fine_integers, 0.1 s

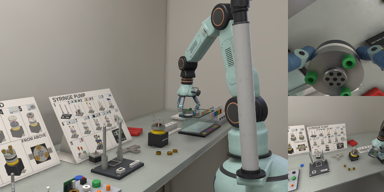R 313 -205 1055, 1 0 -100, 87 50 1, 64, tips 0 -41 146, 34 20 146, -35 19 146. Base. Camera -259 1156 1340, 51 -85 -13, -86 -52 1
31260,-20531,105542,15658,27173,134,6422,0,-4063,14607,3433,1993,14615,-3506,1926,14616,0,0,0

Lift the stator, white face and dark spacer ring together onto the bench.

30642,-21325,100774,15670,27184,-3,4962,0,-2577,14245,1596,874,14068,-1618,878,14063,-15,13,1
